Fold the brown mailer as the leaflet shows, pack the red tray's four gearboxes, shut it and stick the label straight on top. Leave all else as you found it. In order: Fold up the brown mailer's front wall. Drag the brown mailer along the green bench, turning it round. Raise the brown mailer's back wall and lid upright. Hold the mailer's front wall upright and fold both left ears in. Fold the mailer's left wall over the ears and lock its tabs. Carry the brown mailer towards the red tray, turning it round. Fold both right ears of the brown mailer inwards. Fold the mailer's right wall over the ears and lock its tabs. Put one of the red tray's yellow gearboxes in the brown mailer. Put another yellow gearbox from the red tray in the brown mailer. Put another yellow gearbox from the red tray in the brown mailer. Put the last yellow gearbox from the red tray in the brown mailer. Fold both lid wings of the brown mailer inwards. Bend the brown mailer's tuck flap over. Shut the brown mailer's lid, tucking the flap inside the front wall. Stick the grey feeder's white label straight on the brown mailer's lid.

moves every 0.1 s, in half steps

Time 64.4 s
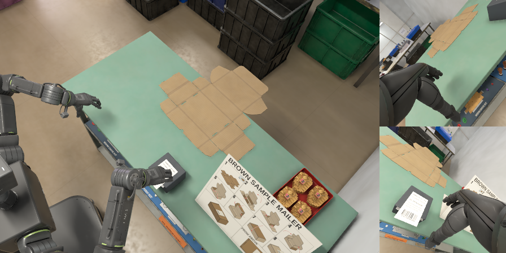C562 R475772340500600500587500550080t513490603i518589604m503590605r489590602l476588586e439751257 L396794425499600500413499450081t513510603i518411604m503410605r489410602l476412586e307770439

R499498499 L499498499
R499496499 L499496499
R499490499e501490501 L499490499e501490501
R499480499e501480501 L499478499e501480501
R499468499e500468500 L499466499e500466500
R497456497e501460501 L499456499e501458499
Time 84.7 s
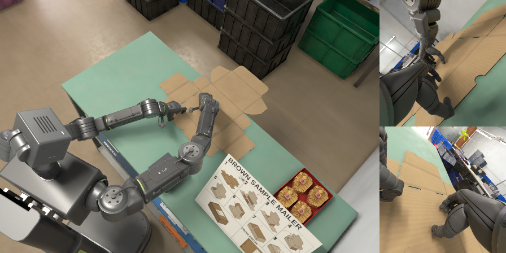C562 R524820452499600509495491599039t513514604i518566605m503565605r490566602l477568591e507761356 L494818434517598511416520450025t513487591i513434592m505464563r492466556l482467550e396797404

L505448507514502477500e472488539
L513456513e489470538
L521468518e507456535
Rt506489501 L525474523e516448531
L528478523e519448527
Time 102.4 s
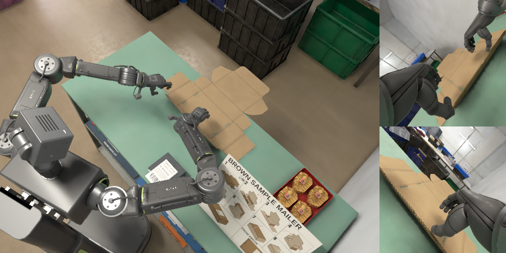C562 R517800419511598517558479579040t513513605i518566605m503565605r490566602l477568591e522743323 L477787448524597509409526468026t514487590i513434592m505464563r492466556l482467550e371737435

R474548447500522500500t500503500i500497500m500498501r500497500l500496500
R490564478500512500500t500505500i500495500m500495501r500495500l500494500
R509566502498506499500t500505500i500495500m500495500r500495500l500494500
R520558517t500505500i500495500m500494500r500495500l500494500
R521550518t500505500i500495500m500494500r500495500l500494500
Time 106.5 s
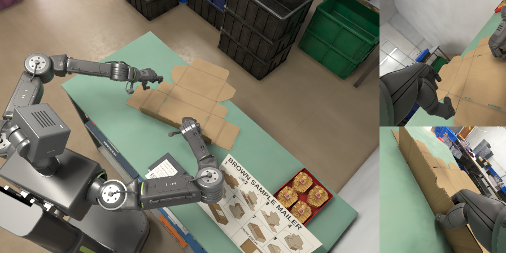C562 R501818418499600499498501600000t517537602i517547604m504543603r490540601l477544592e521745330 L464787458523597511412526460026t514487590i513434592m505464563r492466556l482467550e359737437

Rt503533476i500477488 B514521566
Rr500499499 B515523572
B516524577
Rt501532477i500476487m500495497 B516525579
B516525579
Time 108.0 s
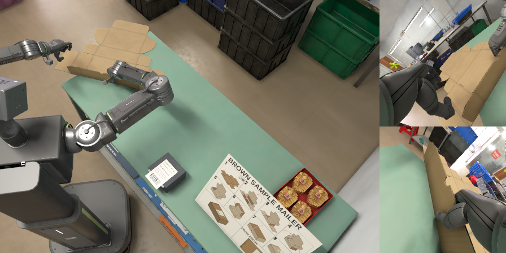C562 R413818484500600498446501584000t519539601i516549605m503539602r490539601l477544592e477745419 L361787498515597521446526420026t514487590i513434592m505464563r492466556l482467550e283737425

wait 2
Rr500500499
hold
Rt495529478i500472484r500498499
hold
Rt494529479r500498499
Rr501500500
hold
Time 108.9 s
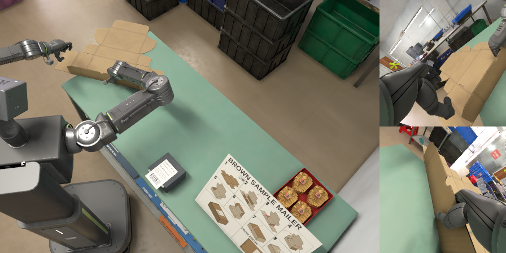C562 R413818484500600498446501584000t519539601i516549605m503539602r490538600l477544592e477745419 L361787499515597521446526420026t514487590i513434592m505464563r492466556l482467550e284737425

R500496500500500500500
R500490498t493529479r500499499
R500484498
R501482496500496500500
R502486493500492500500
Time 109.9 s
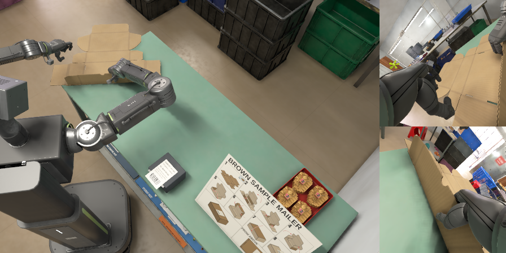C562 R416815484501600499437501578000t517539601i516549605m504542603r491538599l477544592e479744416 L361787499514597521446526420026t514487590i513434592m505464563r492466556l482467550e284737425

R509500494498482500500
R509500496500484500500
R507498496500484500500
R508498498500482498500
R508498498498482499500
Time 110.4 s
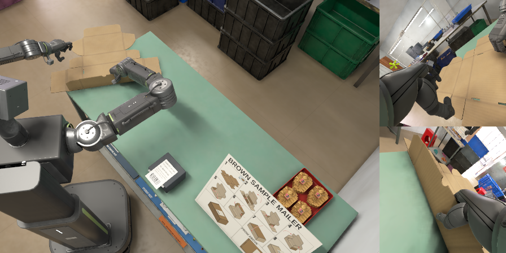C562 R418815483501600499429502570000t516539601i516549605m504542603r491538599l477544592e480745415 L361787499514597521446526420026t514487590i513434592m505464563r492466556l482467550e284737425

R508500498498482499500
R506498499500484500500
R504498499500484500500
R504498499500484500500
R504498501500482498500t495529480i499471483
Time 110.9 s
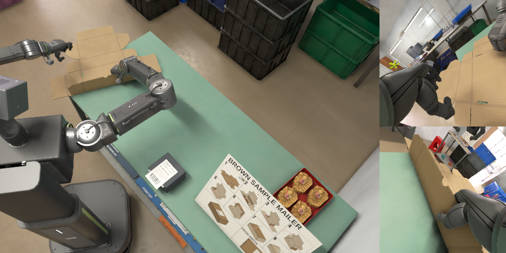C562 R420815483502600499420502560000t516539601i516549605m504542603r491538599l477544592e480746415 L361787499514597521446526420026t514487590i513434592m505464563r492466556l482467550e283737425

R502500501500482498500
R500500502500482498500
R500498502500482500500e489496513
R499498502500482500500
R499498502500484498500
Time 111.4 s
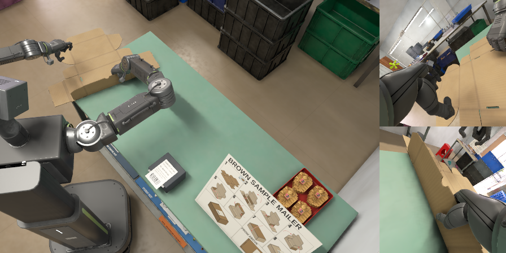C562 R421815484502600499413502549000t516538602i517549605m504542603r491538599l477544592e479746416 L361787499514597521446526420026t514487590i513434592m505464563r492466556l482467550e284737425

R499500502498486499500
hold
R498500500500494500500
R498500499
hold
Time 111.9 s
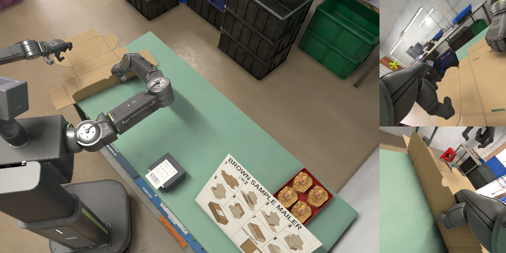C562 R421816485503600499410503543000t516538602i517549605m504542603r491538599l477544592e478747418 L361787499514597521446526420026t514487590i513434592m505464563r492466556l482467550e283737425

hold
hold
R500498498500488498500
R500498498500478498500
R500498500498470500500
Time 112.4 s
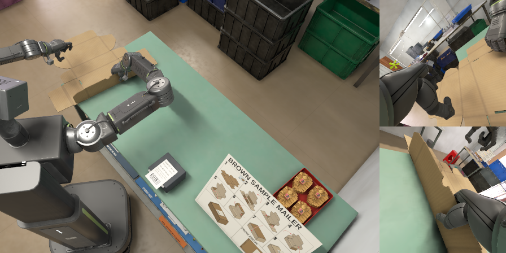C562 R421816485503600499407503536000t516538602i517549605m504542603r491538599l477544592e478747418 L361787499514597521446526420026t514487590i513434592m505464563r492466556l482467550e283737425

R500500498498470500500
R500506498500478500500
R500514498
R500514498500496498500
hold
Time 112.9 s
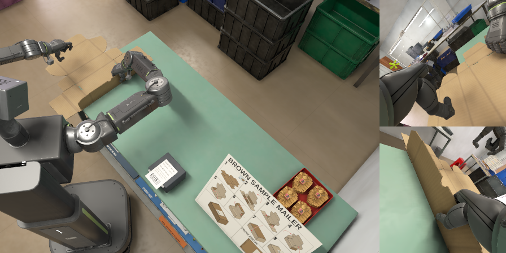C562 R421818485503600499403503525000t516538602i517549605m504542603r491538599l477544592e476749420 L361787499514597521446526420026t514487590i513434592m505464563r492466556l482467550e283737425

hold
hold
Lt504498502i500498501
Lt520488504i500484505m499500512r500501504l500500501
Lt537471498i502468504m498476538r499492529l500500514
Lt539455486i507455492m498432537r495457545l493482534
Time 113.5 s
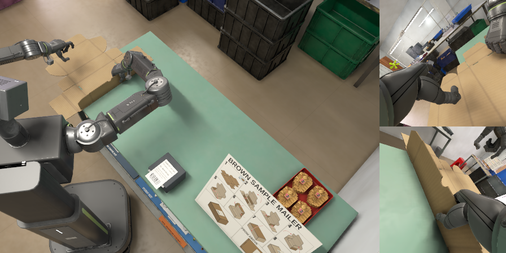C562 R421818485503600499403503525000t516538602i517549605m504542603r491538599l477544592e476749421 L361787499514597521446526420025t543470593i514410597m504454592r491465575l482468559e284737425

Lt522446474i507464486m499415511r494420526l485446530
Lt499452471i506483491m500435488r495426500l484436510
Lt488470482i504494494l488452490
Ri499471482 Li502496496m501491492r500487491l498481489
Lt492495498m500495494r500494495l501493494
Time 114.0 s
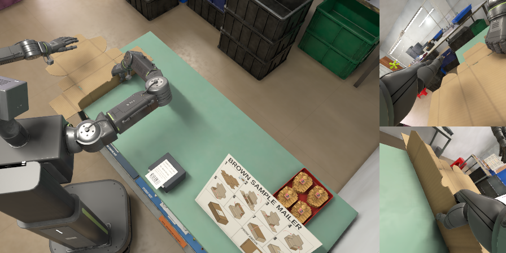C562 R421818485503600499403503525000t516538602i517549605m504542603r491538599l477544592e476749421 L361787499514597521446526420024t550414563i522381582m504375589r486384587l466402576e284737425

L499500496t495498500m500496496r500495496l501495495
L501506494500502498500r500495495
L501518485497504495500e490530500
L501532477493506489500e481552498
L497546470490508486500e469580493
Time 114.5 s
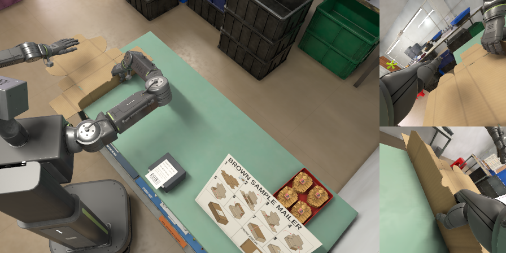C562 R421818485503600499403503525000t516538602i517548605m504542603r491538599l477544592e476749421 L362790496518597519445526421025t546413563i522379581m504371586r485378582l466397572e282741425

L491558463489510482500e463598484
L479566458488510478500e456618472
L464572455490508476500e450632455
L445578454492504477500e445638435
L425584453497500480500e445636419
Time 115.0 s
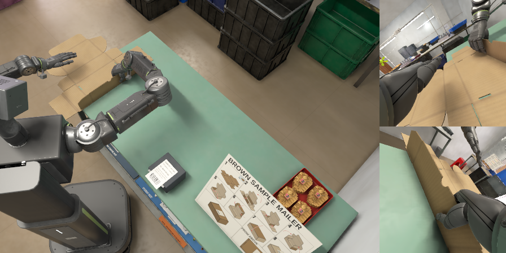C562 R421818485503600499403503525000t516538602i517548605m504542603r491538599l477544592e476749421 L356805487534593510445529422025t546413563i522379581m504371586r486378581l466397572e272765418

L406588451499494486500e445628400
L386592447500492492500e447614385
L373592442501490498500e451598376
L365590436503488505500e454576371
L366584432505488511500e459556374
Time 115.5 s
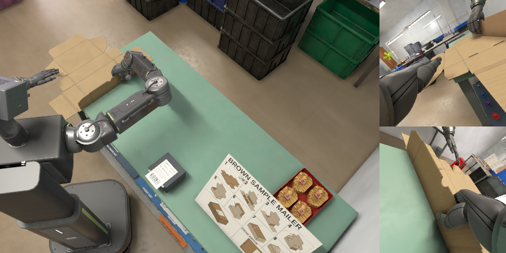C562 R421818485503600499403503525000t516538602i517548605m504542603r491538599l477544592e476749421 L331825475537592514451532419025t546413563i522379581m504371586r485378581l466397572e260789393

L372576430504490517500e465538381
L383564432503494520500e471522396
L398550438503496520500e475510414
L420538450500498518500e481502432
L443526462501498514500e487500454
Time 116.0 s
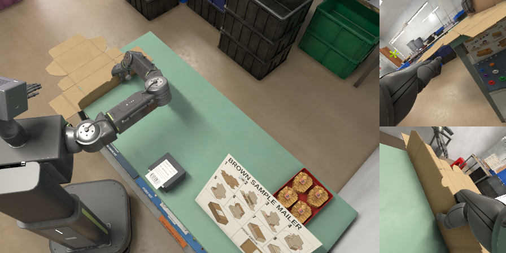C562 R421818485503600499403503525000t516538602i517548605m504542603r491538599l477544592e476749421 L309836463525595517451528418025t546413563i522379581m504371586r485378581l466397572e253794371

L465514476e493500473
L485506487499500504500
hold
hold
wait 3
L501498496
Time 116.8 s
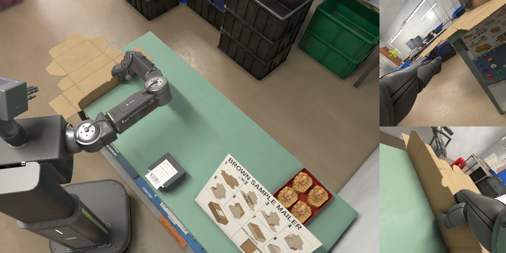C562 R421818485503600499403503525000t516538602i517548605m504542603r491538599l477544592e476749421 L304838460521596517450526417025t546413563i522379581m504371586r485378581l466397572e252794367

L501496496
hold
L500498498
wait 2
L519502518
L538504536
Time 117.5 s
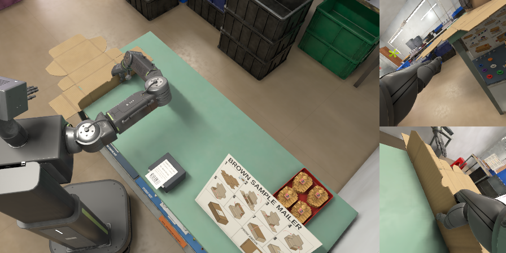C562 R421818485503600499403503525000t516538602i517548605m504542603r491538599l477544592e476749421 L305838460521596517450525417025t546413563i522379581m504371586r485378581l466397572e253794367

L554506551502500501500
L557504556
L564502561
L570500567
L575498572
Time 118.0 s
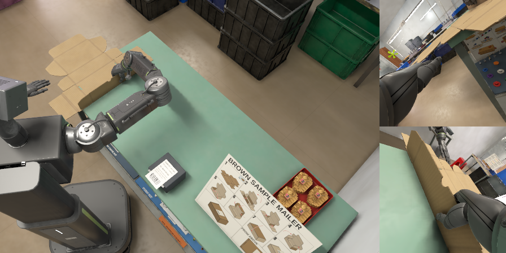C562 R421818485503600499403503525000t516538602i517548605m504542603r491538599l477544592e476749421 L318839473521596517450526417025t546413563i522379581m504371586r486378581l466397572e264802380

R500500498500502500500t498523486i500477487m500496498 L578498574
R497500497500512500500t497508496i500492497m500499499 L578496574
R495500495500526498500t500499500i500501500m500501500r500501500l500501500 L578496574
R492500494498536499500t499499500m500502500r500502500l500502500 L578496574
R492500494498540499500t499499499i500502500m500502500r500503500l500503500 L575496570
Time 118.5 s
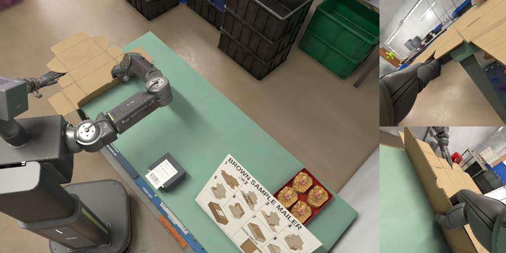C562 R420818485504600498407504536000t517535602i516550605m504544603r491538599l477545592e477748419 L335839490521596517450525417025t546413563i522379581m503371586r486378581l466397572e280804397

R492500494499542496500t499499499i500502500m500503500r500503500l500503500 L553496549t499499499
R492500494499540496500t499494500i500506500m500507501r500508501l500506500 Lt500500499
R492498494500528498500t498486502i501512501m500514502r500514502l499513500 Lt501500500
Rt497477502i501516501m500518502r499522503l500514501 Lt501500500
R497498497t497471500i501518500m500519501r499524502l500519501 Li501500500
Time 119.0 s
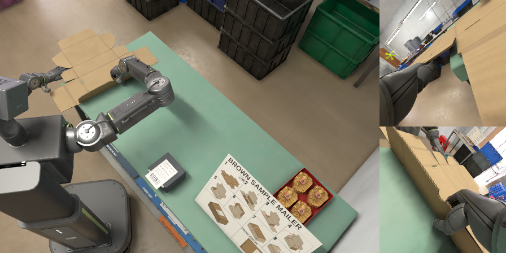C562 R419818484504600496419506558026t514521604i517562606m504558605r491554601l476558592e478746418 L341839496521596517450526418025t547413562i522380581m503371586r486378581l466397572e287803403

Rt497468497i500518499m500519500r499518502l500519499
Rt498469495i500518500m500519500r500519500l500518496
Rt500473493i500514499m500518500r500517500l501514494
Rt502481493i500509499m500514500r500516499
Rt501489494r500510499l500507496
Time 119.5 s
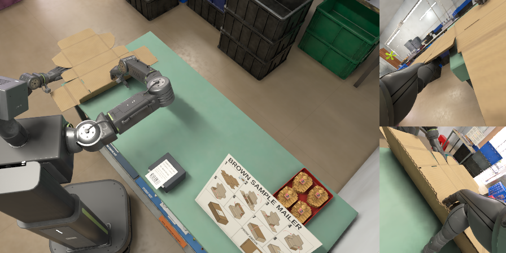C562 R419818484504600496419506558080t513481600i517586605m504587606r490585603l477582589e478746418 L341839496521596518450526418025t547413562i523380581m503371586r486378581l466397572e287803403

Rt500493495
Rt499496498
Rt499503501
Rt499506503
Rt499505502 Li500500499
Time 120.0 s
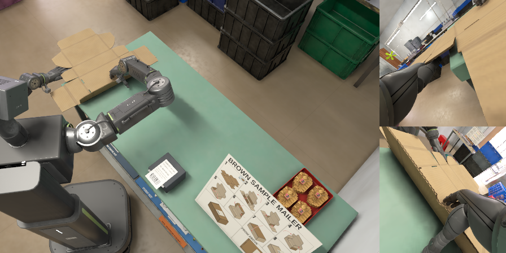C562 R419818484504600496419506558080t513479598i517589604m504590605r490590602l477586587e478746418 L341839496520596518450526418025t547413562i523380581m503371586r486378581l466397572e287803403

Rt501507503
Rt502507503
Rt502506503 Li499501501
Rt501506502 Li499500500
Rt499506502
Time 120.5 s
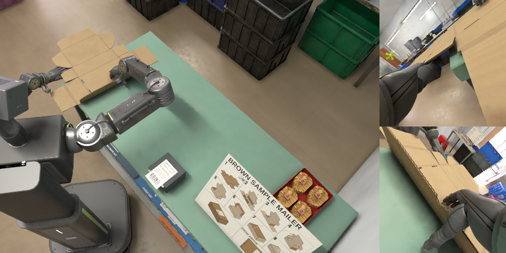C562 R419818484504600496419506558080t514487602i517589604m504590605r490590602l477586587e478746418 L341839496520596518450526418024t547413562i522380581m503371586r486378581l466397572e287803403

Rt499506501 Li500500501
R498500499t499504501 Li500500501
R498506499
R500514498t499502500 Li501499499
R500522498
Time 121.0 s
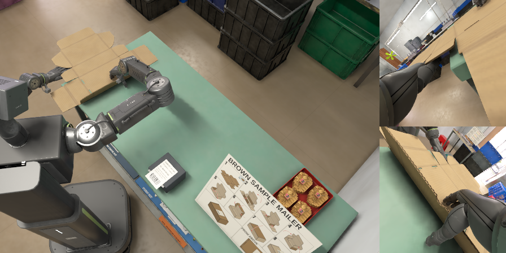C562 R419819484504600496419506558080t513493604i517589604m504590605r490590602l477586587e478746418 L341839496521596518450526417024t547413562i522380582m503371586r486378581l466397572e287803403

R500524498t500501500e490500511
R500522498e492500510 Li501499499
Li501499499
Rt500501500m500499501 Li501499498
R500518498t500500499 Lm500499499
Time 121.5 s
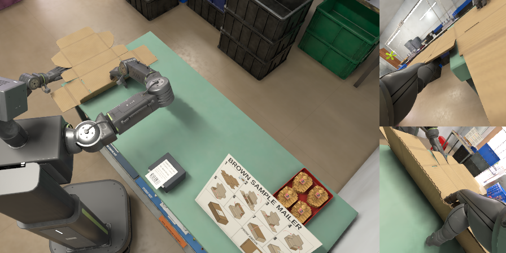C562 R419820484503600498419503558080t513494604i517589604m504590604r490590602l477587586e478746418 L341839496521596518450526418025t547413562i523378580m504371586r486378581l466397572e287802403

hold
Li501501501
Rm500500502 Li501500501m500501500
Li500501501
Rt501500500 L499500502i500501501
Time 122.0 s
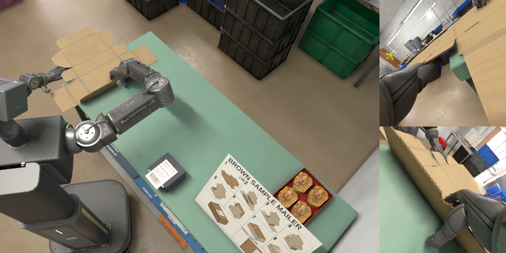C562 R419820484502600499419503558080t513493602i517589604m503589605r490590602l477587586e478746418 L341839496521596518450526418024t547413562i523379581m504372586r486378581l466397572e287802403

Li500501500m500499499
Li500500501
Rm500501502
Lm500500501
Rt499500500 Li500500499
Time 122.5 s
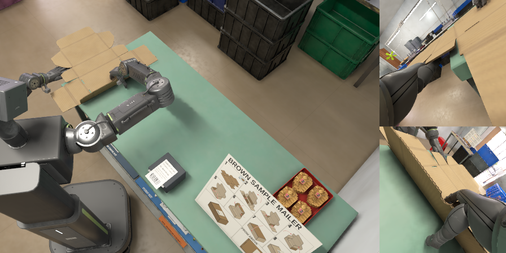C562 R419820484502600499419502558080t514493603i517589604m504589605r490590602l477587586e478746418 L341839496521596518450526418025t547413562i523380582m504371586r486378581l466397572e287802403

Li500500499
Li500498498m500499499
Rm499502502 Li500498498m500498498
hold
Lr499501501
Li500499499
hold
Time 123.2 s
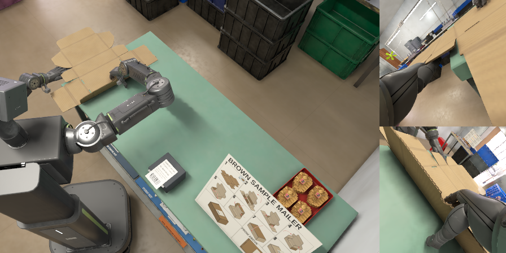C562 R419820484502600499419502558080t513493602i517589604m503589606r490590602l477587586e478746418 L341839496521596518450526418026t547413562i523378581m504370585r485379582l466397572e287802403

hold
Rm499503501 Li500500499r501499499
Li500501500
Li500500499
Rm500504500
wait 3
Rm499504501
Lr499501500
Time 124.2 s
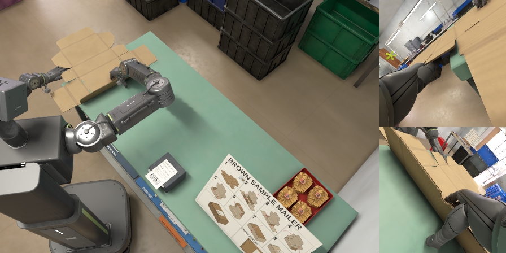C562 R419820484502600499419502558080t513493602i517589604m504589605r490590602l477587586e478746418 L341839496521596518450526418025t547413562i522381583m504370585r485378582l466397572e287802403

hold
hold
Lr500499500
Lr500498499
Lr500499500
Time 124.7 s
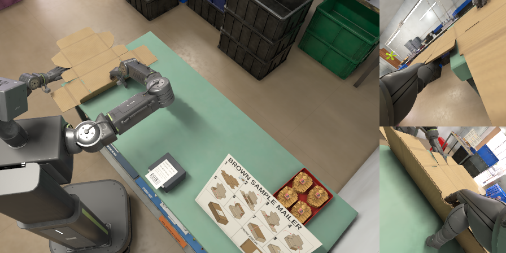C562 R419820484502600499419502558080t513493602i517589604m503589605r490590602l477587586e478746418 L341839496521596518450526418025t547413562i522381583m504370585r485378582l466397572e287802403

hold
hold
Rm499505500 Lt500501500i500499498
hold
Lt501501500i500498497
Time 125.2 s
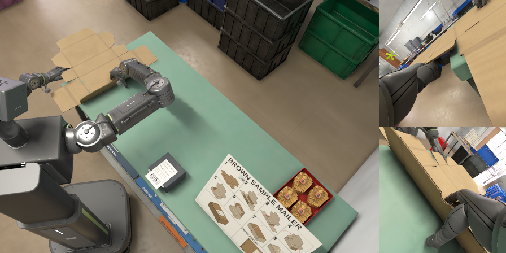C562 R419820484502600499419502558080t513493602i517589604m503589605r490590602l477587586e478746418 L341839496521596518450526418024t546413562i522381584m504370585r485378582l466397572e287802403

hold
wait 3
Rm499505501 Lt500499500
Rt501500500
Lt497499500
Lt499500500
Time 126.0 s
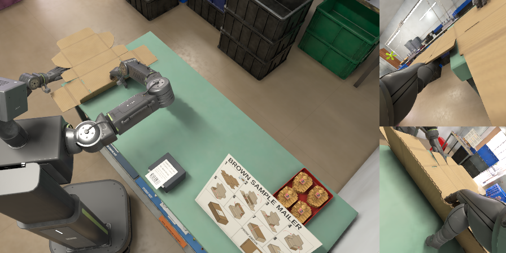C562 R419820484502600499419502558080t514493602i517589604m503589605r490590602l477587586e478746418 L341839496521596518450526418024t547413562i522381584m504370585r485378582l466397572e287802403

hold
Lt500499500
Rt499500500 Li500500499
Lt501500500i500499498
hold
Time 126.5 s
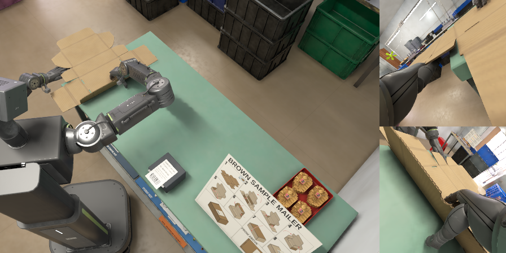C562 R419820484502600499419502558080t513493602i517589604m503589605r490590602l477587586e478746418 L341839496521596518450526418024t547413562i522382585m504370585r485378582l466397572e287802403

Lt499500500m500501500
Rm500506500 Lt501500500m500499498
Lt500500501
Lm500499498
hold
Lm500498497
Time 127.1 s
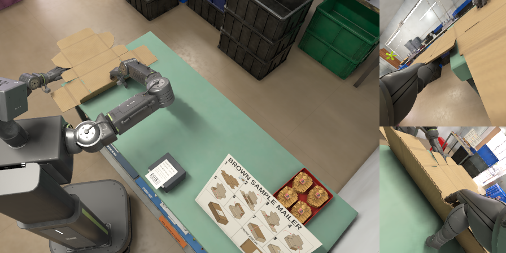C562 R419820484502600499419502558080t513493602i517589604m504590605r490590602l477587586e478746418 L341839496521596518450526418023t546413563i522382585m504373589r485378582l466397572e287802403

Li501497496m500497497
Lt501500499
Li501497495m500497497
Li501497495
Li501497495
